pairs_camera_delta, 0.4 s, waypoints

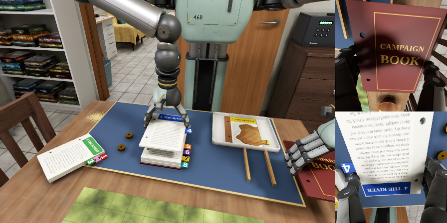R -2 42 699, -1 85 53, -98 -12 17, 126, tips 0 -75 145, 23 69 146, 0 69 146, -23 70 146. L 384 142 490, -3 84 55, 98 14 -16, 126, tips 0 79 144, 23 -72 146, 0 -71 146, -23 -72 146. Base. Camera 506, -1 -84 -54

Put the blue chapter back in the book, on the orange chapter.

R: position x=+0 y=+4 z=+4 rotation rx=-1.4 ry=+0.4 rz=-0.5 grip=-14 thumb thumb_x=+0 thumb_y=+15 thumb_z=+5 index index_x=+0 index_y=-9 index_z=+3 middle middle_x=+0 middle_y=-9 middle_z=+3 ring ring_x=+0 ring_y=-8 ring_z=+3 | L: position x=+0 y=+0 z=+0 grip=-9 thumb thumb_x=+0 thumb_y=-19 thumb_z=+7 index index_x=+0 index_y=+9 index_z=+2 middle middle_x=+0 middle_y=+11 middle_z=+3 ring ring_x=+0 ring_y=+10 ring_z=+3 | base forward=+0 left=+0 turn_left=+0.0
